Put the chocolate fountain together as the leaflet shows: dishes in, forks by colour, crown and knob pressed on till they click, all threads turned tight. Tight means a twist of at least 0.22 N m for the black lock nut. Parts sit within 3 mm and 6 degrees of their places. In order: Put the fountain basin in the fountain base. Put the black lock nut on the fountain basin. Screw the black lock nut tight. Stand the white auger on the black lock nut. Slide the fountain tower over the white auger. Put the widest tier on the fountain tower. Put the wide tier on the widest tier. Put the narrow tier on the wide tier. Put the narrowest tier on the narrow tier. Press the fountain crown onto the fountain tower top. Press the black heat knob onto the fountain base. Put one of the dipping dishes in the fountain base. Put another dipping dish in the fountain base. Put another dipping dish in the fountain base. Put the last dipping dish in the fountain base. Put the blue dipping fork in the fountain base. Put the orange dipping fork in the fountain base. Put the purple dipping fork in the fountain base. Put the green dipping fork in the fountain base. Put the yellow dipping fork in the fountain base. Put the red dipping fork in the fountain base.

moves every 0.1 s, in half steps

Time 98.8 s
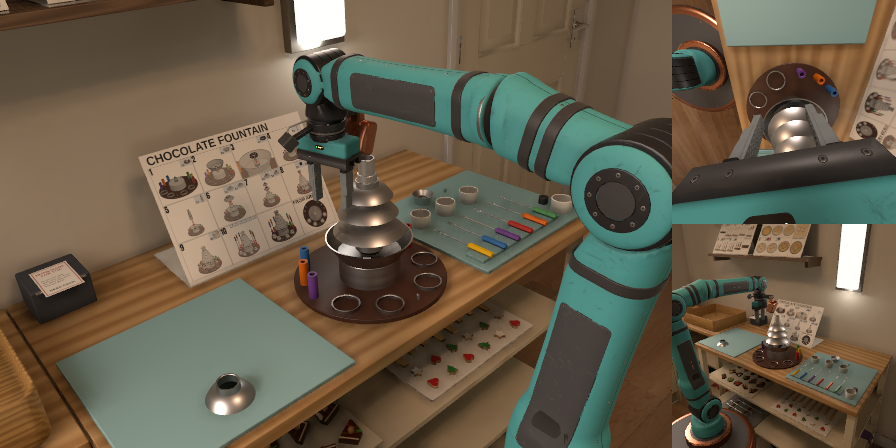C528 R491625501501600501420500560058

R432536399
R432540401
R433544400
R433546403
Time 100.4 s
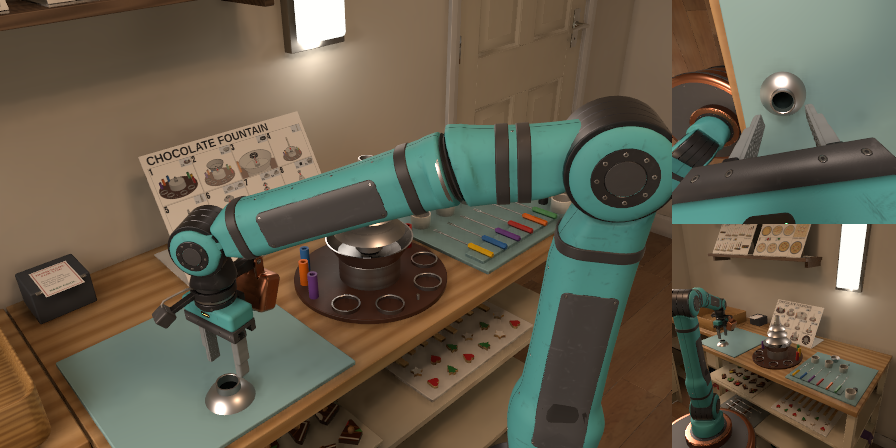C528 R448667440501600500420500560058

hold
R500506497
hold
hold
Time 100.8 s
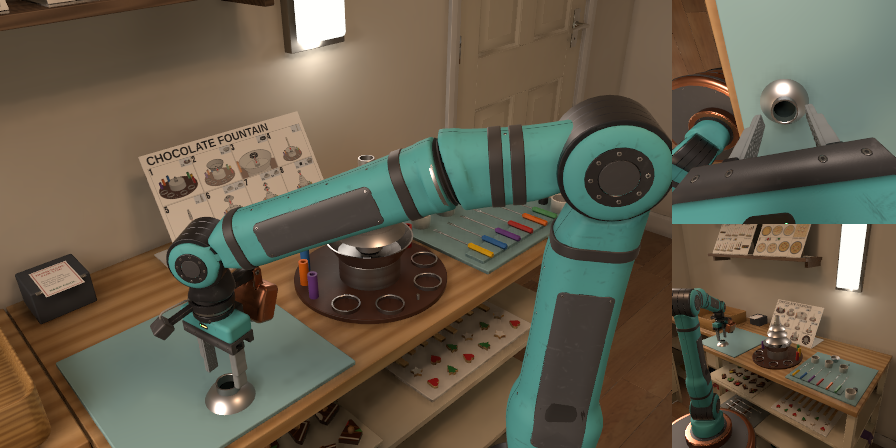C528 R448669439500600500420500560058

hold
hold
hold
R503498503
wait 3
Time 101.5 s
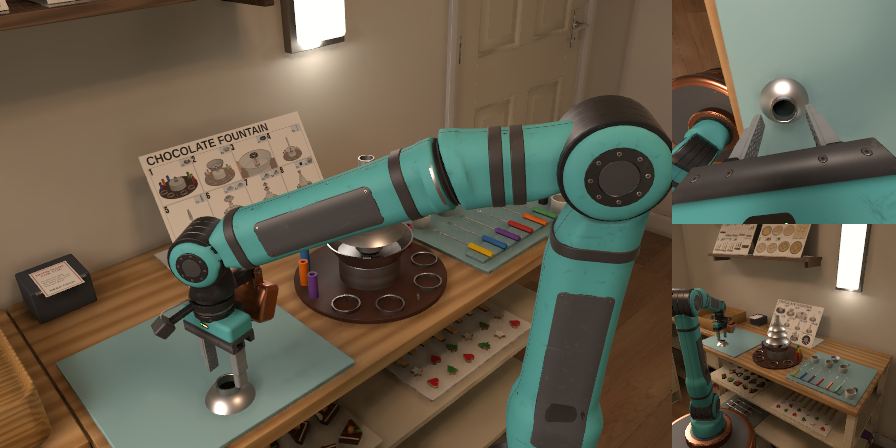C528 R448669439500600500420500560058

R501508498
R501520498
R501526498
R501524498
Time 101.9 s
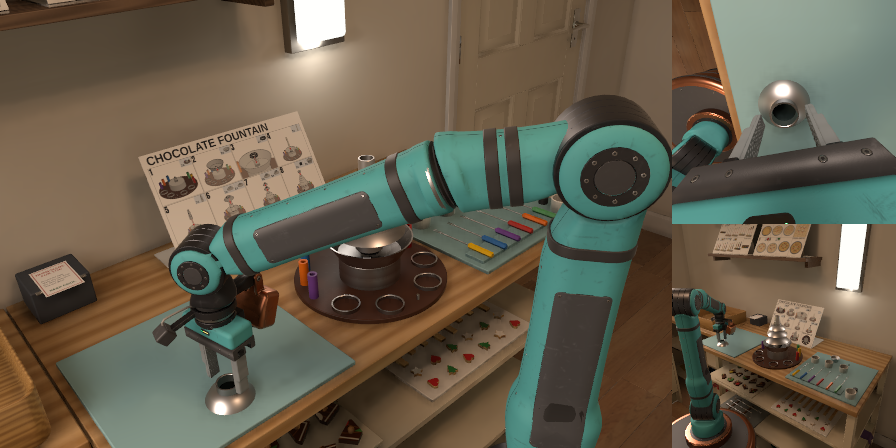C528 R448673439500600500420500560058

R503516500
R503510500
R502504501
hold
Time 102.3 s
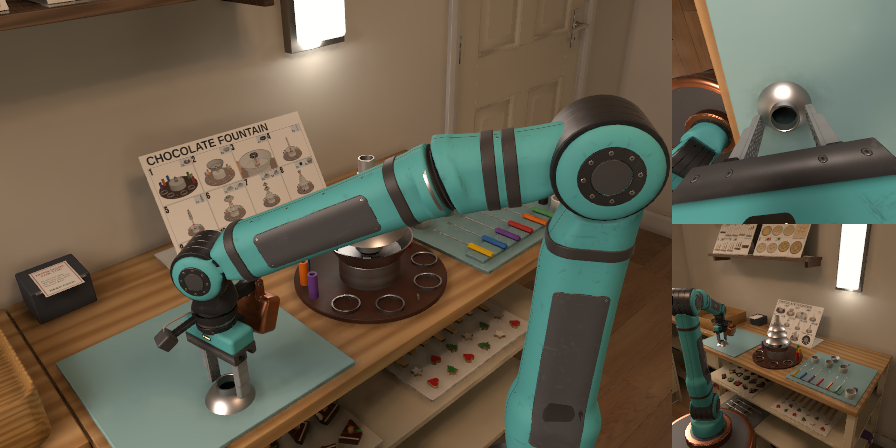C528 R448675439500600500420500560058

hold
R501500498500500500472
hold
hold
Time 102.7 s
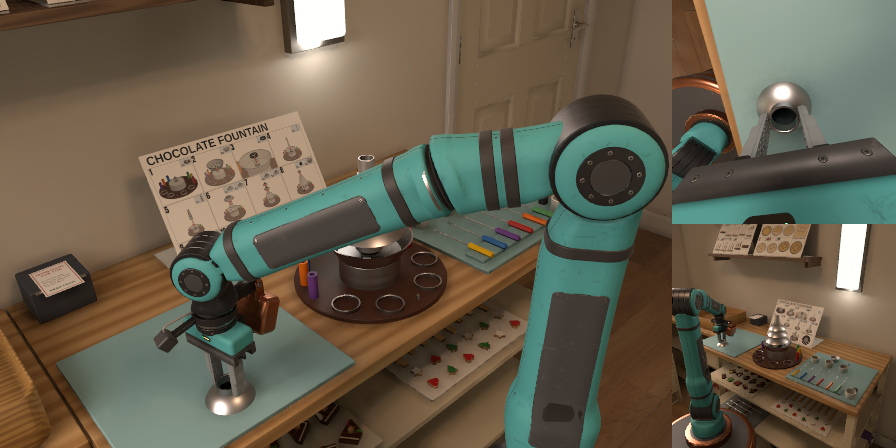C528 R448675439500600500420500560039

hold
R503486500
R503464500
R509436511
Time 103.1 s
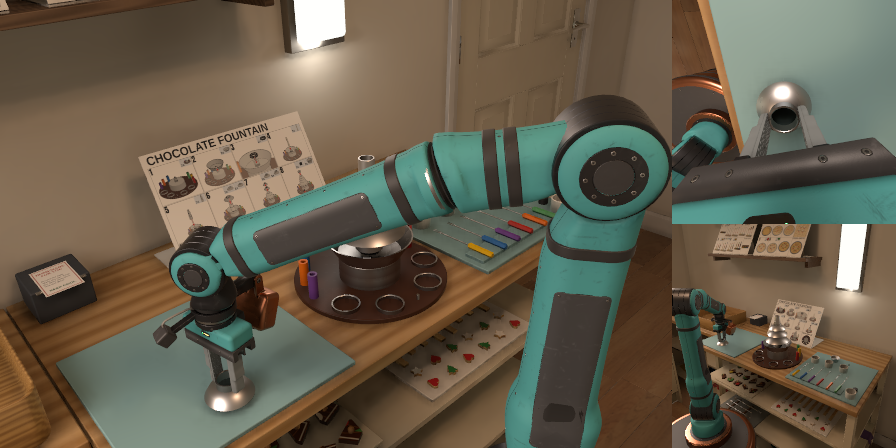C528 R448672439500600500420500560039

R520410525
R533396544
R544394559
R550400570
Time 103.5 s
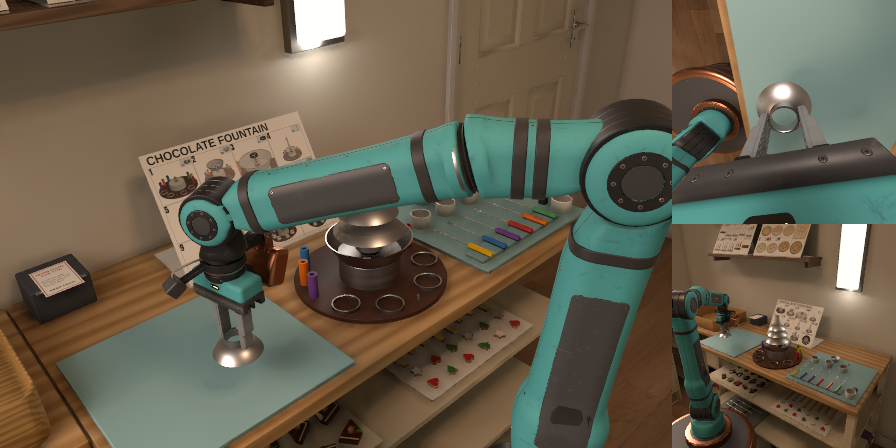C528 R453657446500600500420500560039

R554404576
R558408579
R560412581
R561416585
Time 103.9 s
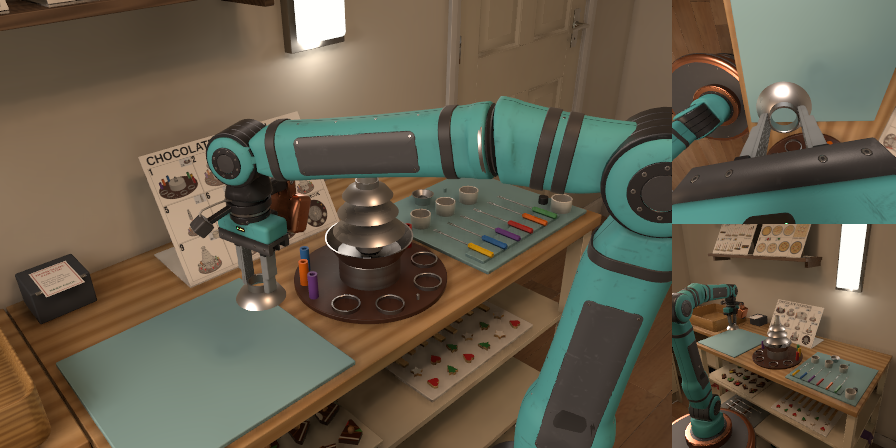C528 R464638461500600499420500560039

R563420586
R563422589
R565424590
R566428592
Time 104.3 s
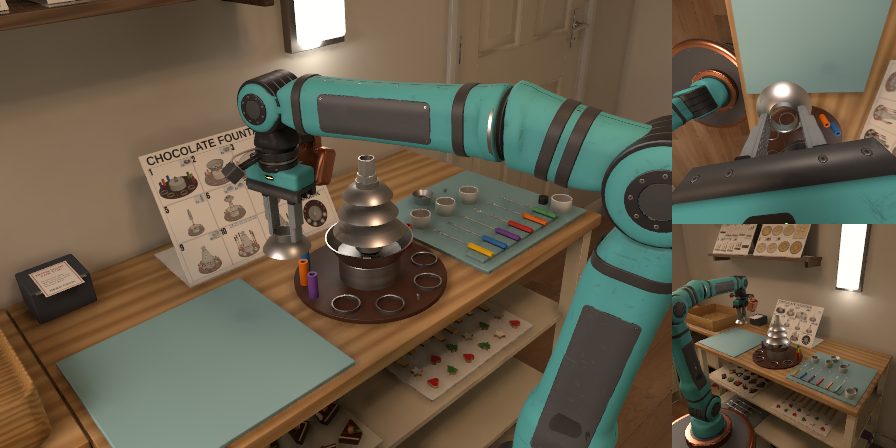C528 R473626475500600499420500560039

R568430593
R569434594
R569438597
R569442597
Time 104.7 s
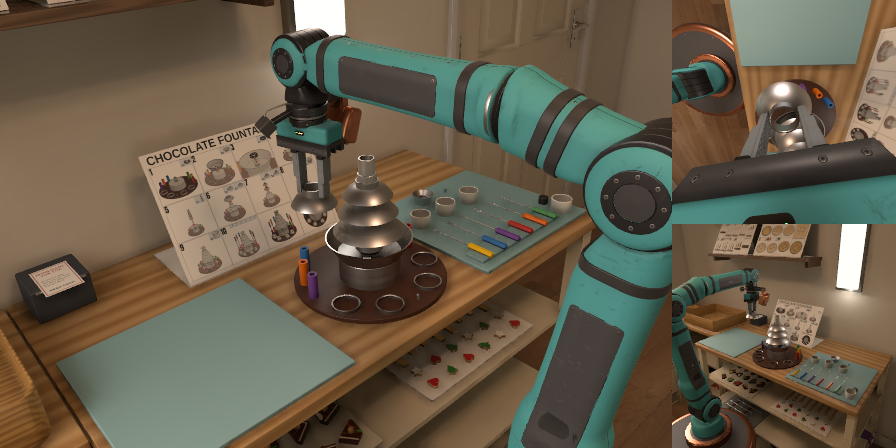C528 R485614492500600499420500560039

R571446598
R571450601
R574456604
R573466603
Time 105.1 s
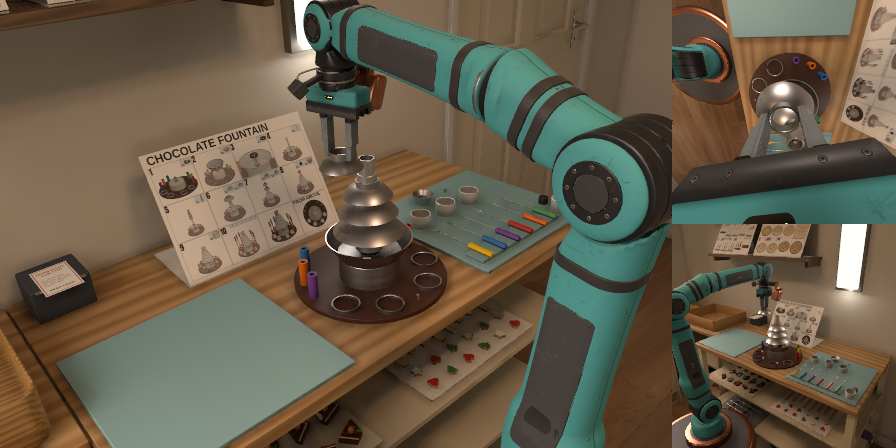C528 R498605510500600499420500560039

R572480600
R560498584
R544514559
R525518532
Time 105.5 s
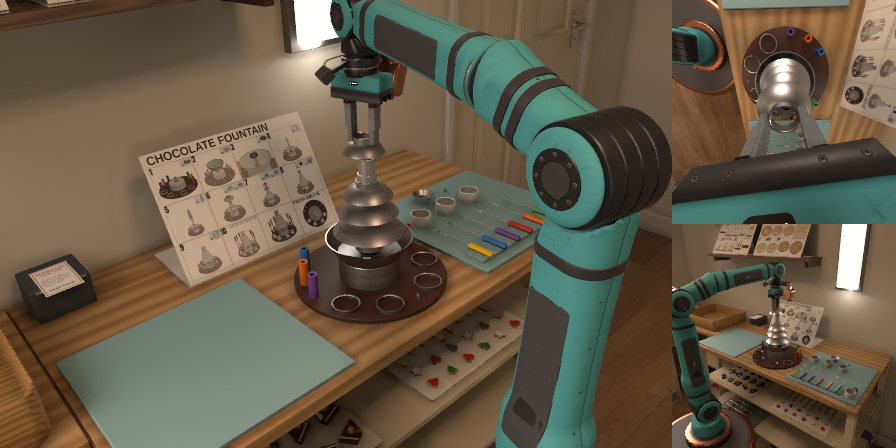C528 R509604526500600499420500560039

R512512513
hold
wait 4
R500498497
R498498496
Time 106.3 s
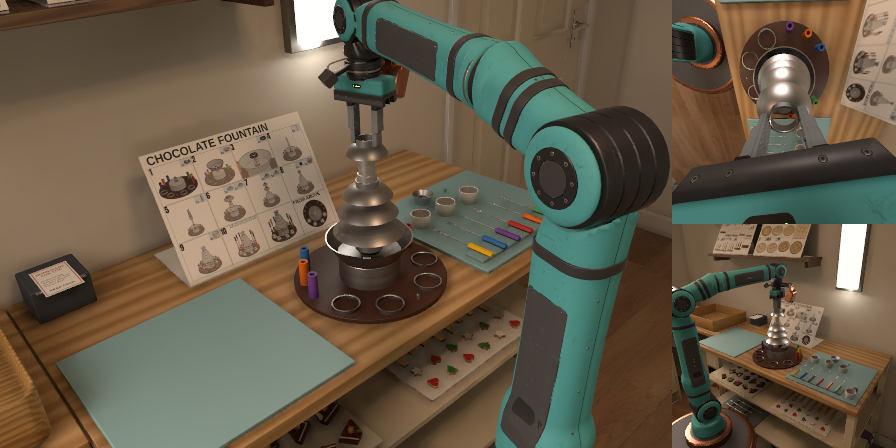C528 R510606528500600500420500560039

hold
hold
hold
R501514498
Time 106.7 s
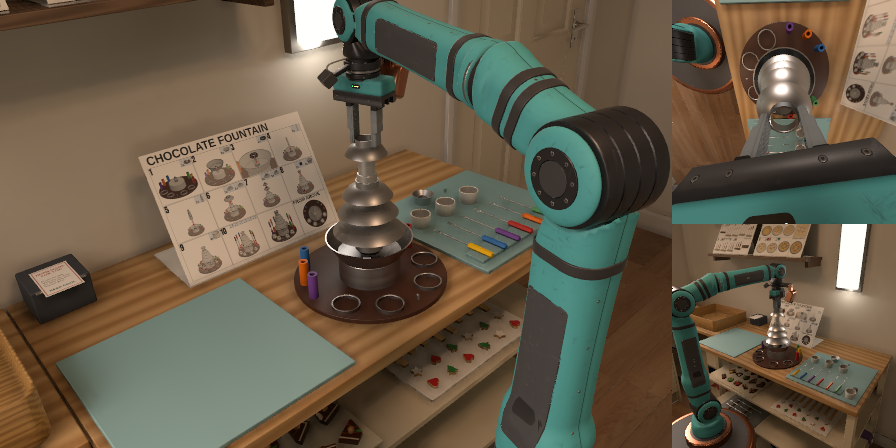C528 R510606527500600500420500560039

R501530498
R501538498
R501534496
R501534496
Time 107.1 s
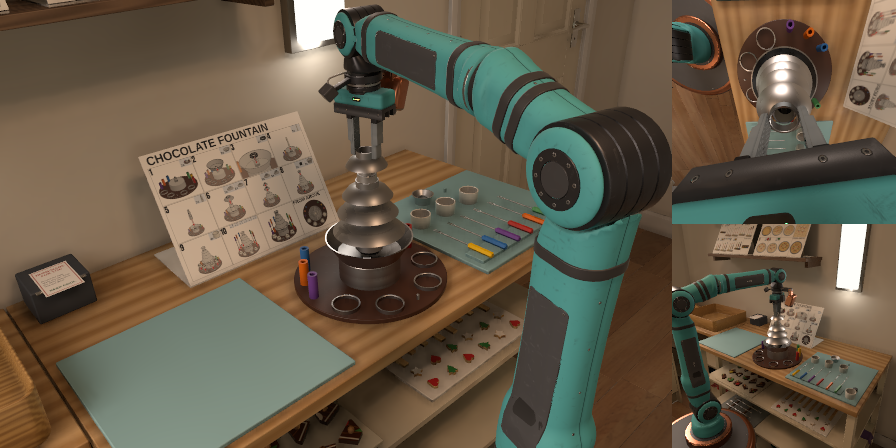C528 R510612527500600500420500560039

R500538497
R501538498
R501534498
R503520497
